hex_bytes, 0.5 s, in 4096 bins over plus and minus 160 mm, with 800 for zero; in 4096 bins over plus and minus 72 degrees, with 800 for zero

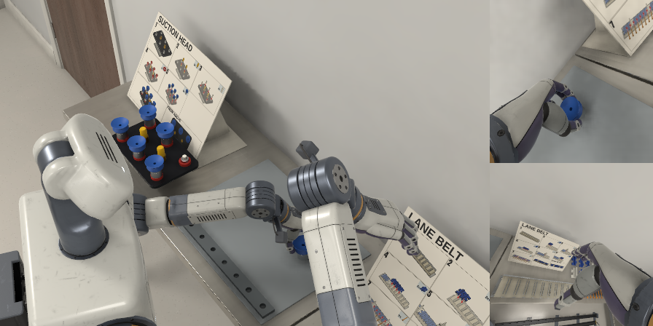R 180 926 737, 0 100 0, 96 0 28, 96, tips 15 -12 123, 21 106 124, 4 106 125, -13 107 122, -28 104 102. L 104 1408 1123, 0 100 1, -96 0 -28, 40, tips 15 -20 124, 24 -74 125, 6 -74 125, -10 -40 61, -21 -39 55. Base. Camera 1445, -2 70 71, 100 3 0

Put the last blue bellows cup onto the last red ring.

8008008008008008000008008008008008008008008008008008008008008008004EE9D4585800802686BE48008008008008008008008008008027F57E17FD7F27E6800800800
